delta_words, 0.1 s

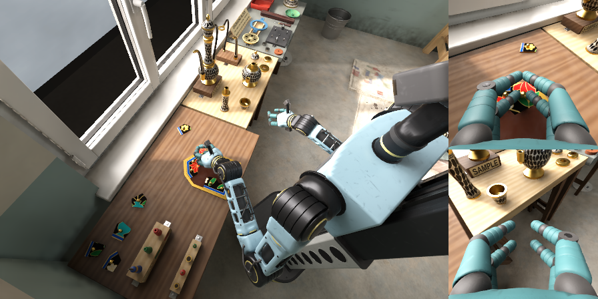R 288 801 656, -34 62 71, 90 1 43, 23, tips 19 -20 131, 19 20 131, -19 20 131, -19 -20 131. L -51 787 438, -49 57 66, 80 0 59, 0, tips 19 5 131, 19 -8 130, -19 -12 131, -19 12 131. Base. Camera 869, 5 87 49, 100 -6 0

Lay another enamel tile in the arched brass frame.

R right 0 open 1t500500500i500499500m500500500r500500500 L right 2 down 5 near 26 ccw 13t500499499i500503499m500506498r500494498 B500500500
